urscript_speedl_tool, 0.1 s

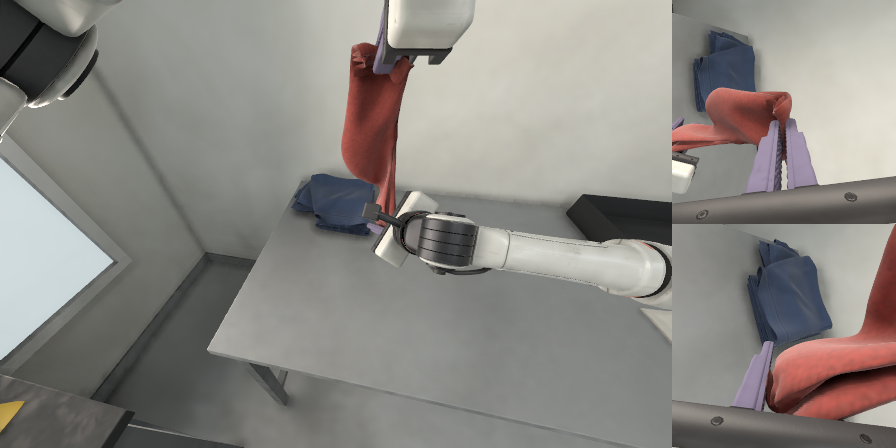R 99 361 399, -15 59 79, 52 -63 57, 26. L 61 38 350, 1 54 84, 1 -84 54, 6. Base. Head 6 43. Camera 564, 0 68 73, 100 0 0

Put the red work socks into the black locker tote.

speedl(in_tool([0.003, 0.003, -0.003, 0.00, 0.00, 0.00]), a=5) # right
rq_move(203) # right
speedl(in_tool([0.000, 0.000, 0.000, 0.00, 0.00, 0.00]), a=5) # left
rq_move(254) # left
set_base([0.000, 0.000, 0.00])
set_head([0.00, 0.00])
